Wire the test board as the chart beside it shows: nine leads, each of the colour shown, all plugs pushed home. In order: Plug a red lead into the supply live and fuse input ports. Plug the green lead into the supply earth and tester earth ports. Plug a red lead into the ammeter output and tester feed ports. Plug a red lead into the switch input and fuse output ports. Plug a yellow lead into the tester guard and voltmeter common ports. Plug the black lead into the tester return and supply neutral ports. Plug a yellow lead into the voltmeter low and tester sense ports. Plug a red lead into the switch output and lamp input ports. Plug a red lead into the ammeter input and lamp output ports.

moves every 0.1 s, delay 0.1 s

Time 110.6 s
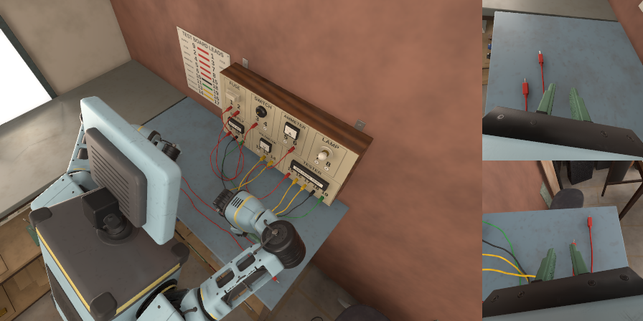C553 R521753341561571465450500413028e529674310 L411754449471573561588496547028e358689435

R497513482500514500500 L455508523500486503500e472507494
R501513489500512500500 L461509520500487503500e478506495
R505512498500509500500 L471510515501489502500
R506513503499507500500 L481512510501492502500
R506508505500504499500 L491510505501495501500
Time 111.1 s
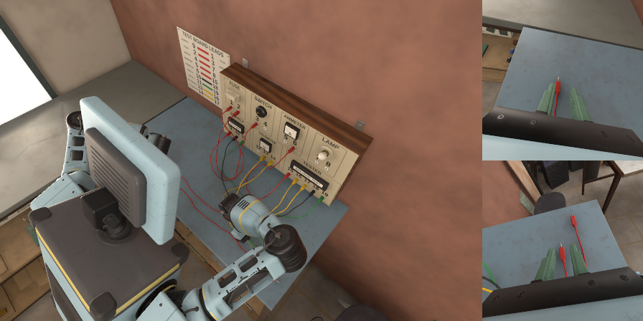C553 R521760335552571452432500427028e531679309 L390759460454571553574499567028e344692432

R504505504500502500500 L497508502500497501500
R502503502500501500500 L499504500
hold
hold
hold
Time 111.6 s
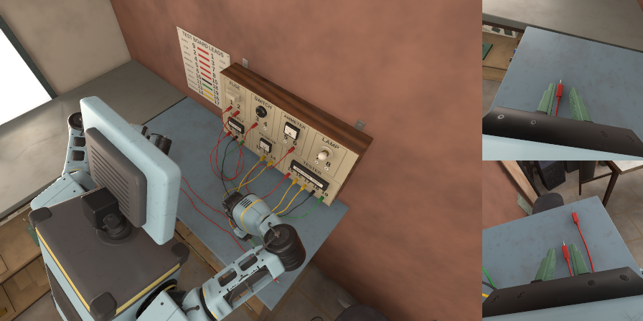C553 R522762337550570450429500429028e531681311 L389762461451570551572500570028e344694432

R500505500 L499505501
R501510499501500501500 L498511502499500499500
R501515498 L496516502
R502517497501501501500 L495518502499500499500
R501517498 L497517502
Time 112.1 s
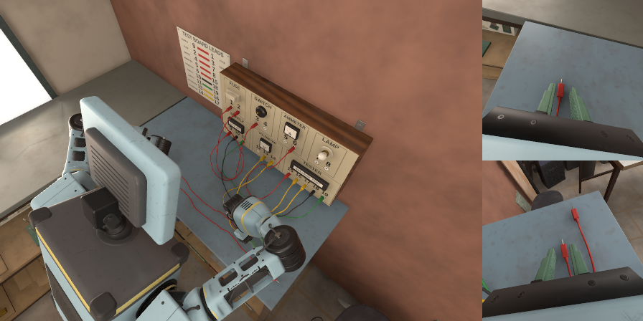C553 R522767336550571451429500429028e531683311 L388767461451571550572500570028e344695432

R501513499 L499513501
R500509500 L500509500
R500505500 L500506500
R500502500 L500503500e503497501
R500501500 Le501498500
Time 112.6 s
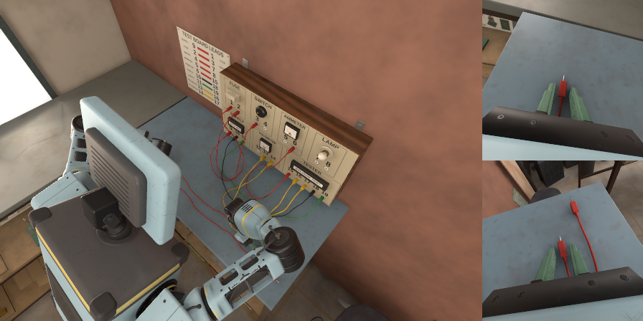C553 R523772336549572451429500430028e531688311 L387773462452572550572500570028e345698433

hold
hold
hold
R500501500500500501472 L500501500500500499472
hold
hold
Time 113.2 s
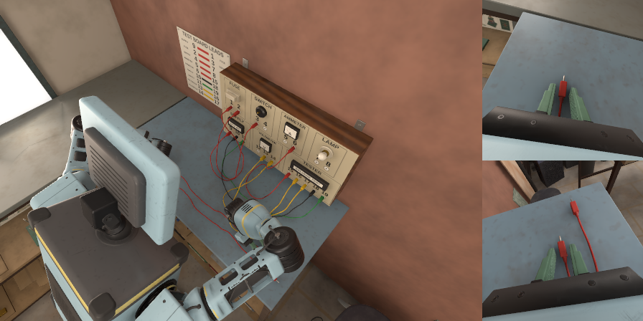C553 R523772336549572451429500430027e531688311 L387773462451572550572500570028e345697433

L501501502500500500500
hold
hold
R500497501 L501497500
R499492502501499500500 L502491499500501500500
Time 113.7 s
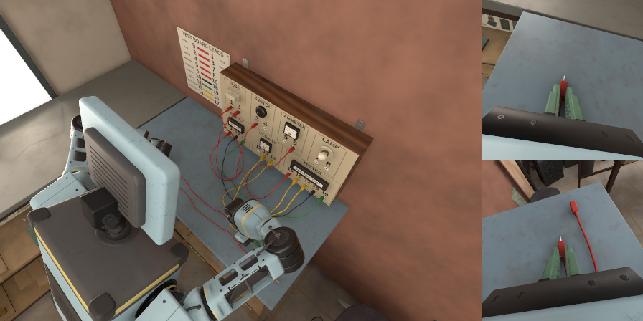C553 R523772336548572450429500430012e531688311 L387773462452572550572500570012e345697433

R499484505502497500500 L505480497500503500500
R500479507503495499500 L508472494500504500500
R503476509504493499500 L513464492500507500500e498485499
R507476512505491500500 L518458491500510500500e498482499
R511478514506488500500 L522455490500512500500e502482499
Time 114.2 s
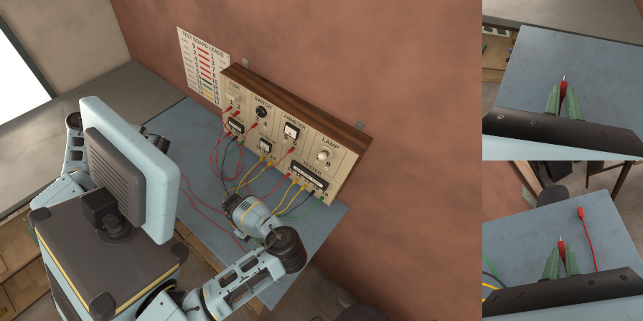C553 R523762339553574459435504424012e532681309 L392758459457572554578499563012e343693432

R513480516507486500500 L525456490500513501500e507482500
R514481517508486500500 L530461488500514501500
R515482517509486500500 L535468485500514500500
R516482516509485500500 L541474482500514500500
R515481516508485500500 L545479479500514500500
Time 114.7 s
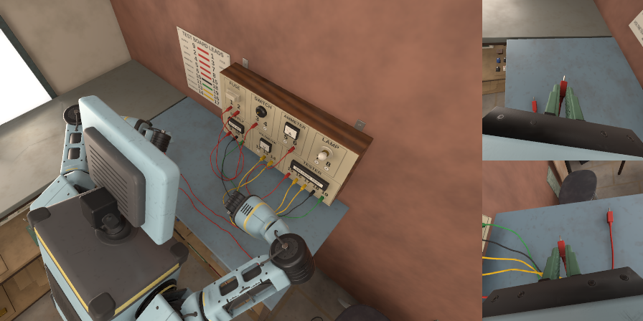C553 R531752348560579485457516411012e534672300 L408737452472572564591500541012e348684432

R515481517508485499500 L547482478500514500500
R514481517509486499500 L548484478500514500500
R514481517509486500500 L548484478500514500500
R514481517508485500500 L548484477500515500500
R514481517508485500500 L548484477500515499500
